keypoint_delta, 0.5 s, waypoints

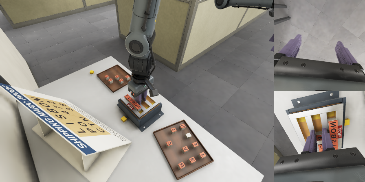R 9 473 374, 0 100 1, -77 1 -64, 19. L 665 344 607, 0 100 0, 50 0 87, 94. Camera 561, -1 74 67, 100 2 0

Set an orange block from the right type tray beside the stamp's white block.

R500498500512500509488500491 L500500500501499500500499500
